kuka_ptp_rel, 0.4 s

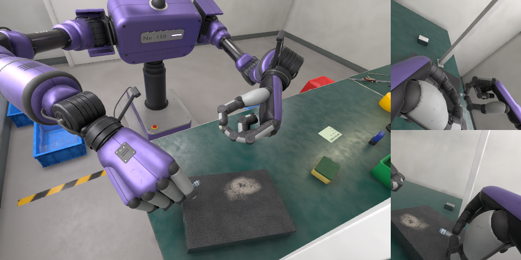R joints 127 47 -105 81 96 -22 32, 1103 -289 97, 31 49 -82, 90 12 41, 0, tips 31 66 196, 32 95 197, 12 79 109, -18 75 97, -39 74 88. L joints 95 7 -38 68 72 -64 71, 1015 -135 197, -20 -92 -32, -95 11 28, 0, tips 29 -66 196, 33 -95 199, 12 -79 110, -17 -75 98, -39 -73 89. Torso joints 101. Camera 1315 -426 590, -59 39 -71, 48 88 9

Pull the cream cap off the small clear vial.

R: PTP_REL {A1 1.74, A2 -4.52, A3 -2.60, A4 -1.48, A5 -9.54, A6 -3.54, A7 -1.44}
L: PTP_REL {A1 -0.29, A2 0.25, A3 0.18, A4 0.01, A5 0.18, A6 -0.12, A7 -0.31}
L: GRIP(0.2)
L: SET_thumb({thumb_x -0.5, thumb_y 3.0, thumb_z 1.5})
L: SET_index({index_x -0.5, index_y -2.7, index_z 1.5})
SET_torso({t1 2.3})
